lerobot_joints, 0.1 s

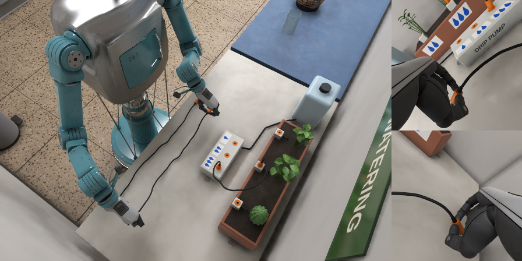R joints 17 29 21 99 33 -78 -11, 499 -468 906, 7 -2 -100, 100 -5 7, 2, tips 18 34 105, 19 58 108, 7 44 63. L joints 27 6 -48 114 -13 -102 50, 440 52 894, 4 4 -100, -99 -13 -4, 3, tips 18 -33 107, 18 -58 109, 6 -44 64. Torso joints 334. Base. Camera 773 -510 1914, -28 39 -88, 79 61 2
{"right_j1.pos": 17.1, "right_j2.pos": 28.7, "right_j3.pos": 20.7, "right_j4.pos": 98.9, "right_j5.pos": 32.6, "right_j6.pos": -77.8, "right_j7.pos": -11.2, "right_grip.pos": 2, "right_thumb_x.pos": 18.2, "right_thumb_y.pos": 34.0, "right_thumb_z.pos": 105.5, "right_index_x.pos": 18.7, "right_index_y.pos": 58.4, "right_index_z.pos": 107.5, "right_middle_x.pos": 6.8, "right_middle_y.pos": 43.7, "right_middle_z.pos": 63.3, "left_j1.pos": 27.2, "left_j2.pos": 6.2, "left_j3.pos": -47.8, "left_j4.pos": 114.3, "left_j5.pos": -13.4, "left_j6.pos": -102.0, "left_j7.pos": 50.1, "left_grip.pos": 3, "left_thumb_x.pos": 17.7, "left_thumb_y.pos": -33.3, "left_thumb_z.pos": 106.8, "left_index_x.pos": 18.4, "left_index_y.pos": -57.9, "left_index_z.pos": 108.6, "left_middle_x.pos": 6.4, "left_middle_y.pos": -43.8, "left_middle_z.pos": 64.2, "t1.pos": 333.9, "forward.pos": 0.0, "left.pos": 0.0, "turn_left.pos": 0.0}

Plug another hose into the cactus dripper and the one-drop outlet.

{"right_j1.pos": 23.0, "right_j2.pos": 26.4, "right_j3.pos": 21.1, "right_j4.pos": 95.6, "right_j5.pos": 34.9, "right_j6.pos": -79.1, "right_j7.pos": -6.6, "right_grip.pos": 0, "right_thumb_x.pos": 18.6, "right_thumb_y.pos": 39.8, "right_thumb_z.pos": 102.3, "right_index_x.pos": 20.4, "right_index_y.pos": 50.1, "right_index_z.pos": 103.4, "right_middle_x.pos": 6.8, "right_middle_y.pos": 44.7, "right_middle_z.pos": 62.6, "left_j1.pos": 27.0, "left_j2.pos": 7.6, "left_j3.pos": -43.2, "left_j4.pos": 115.9, "left_j5.pos": -8.4, "left_j6.pos": -96.3, "left_j7.pos": 53.5, "left_grip.pos": 0, "left_thumb_x.pos": 20.0, "left_thumb_y.pos": -54.0, "left_thumb_z.pos": 94.0, "left_index_x.pos": 23.0, "left_index_y.pos": -38.2, "left_index_z.pos": 94.9, "left_middle_x.pos": 6.4, "left_middle_y.pos": -44.5, "left_middle_z.pos": 63.0, "t1.pos": 333.7, "forward.pos": 0.0, "left.pos": 0.0, "turn_left.pos": 0.0}
